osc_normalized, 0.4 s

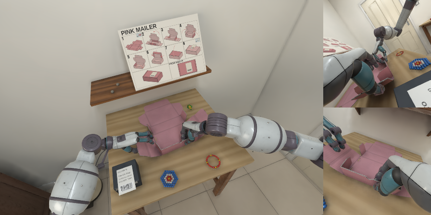R 683 -76 831, -8 31 -95, 100 6 -7, 0, tips 22 47 151, 29 64 153, 6 65 152. L 715 147 873, 1 -54 -84, 0 84 -54, 69, tips 21 -14 154, 30 -103 155, 6 -103 154. Base. Camera 293 122 1551, 68 -16 -71, -33 -94 -11

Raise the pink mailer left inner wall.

[0.000, 0.000, 0.000, 0.000, 0.000, 0.000, 1.00, 0.000, 0.000, 0.000, 0.000, 0.000, 0.000, 0.000, 0.000, 0.000, 0.095, -0.310, 0.192, 0.000, 0.000, 0.000, -0.13, 0.001, 0.005, -0.006, 0.000, 0.000, 0.000, 0.000, 0.000, 0.000, 0.000, 0.000, 0.000]
